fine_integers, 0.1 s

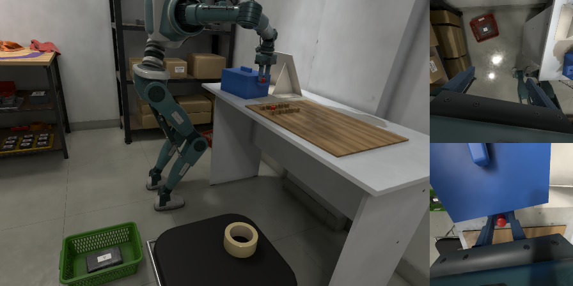R 428 -324 860, 1 1 -100, 98 21 1, 32. L 482 351 1109, 1 0 -100, -26 -97 0, 110. Base. Camera -375 -1453 1119, 40 81 -43, 91 -41 7
42770,-32409,86009,19760,24422,140,3246,48219,35130,110860,31127,-4059,203,11000,0,0,0

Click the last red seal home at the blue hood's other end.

42791,-32416,88329,19761,24446,113,3303,48231,35130,110807,31127,-4057,195,11000,10,3,3
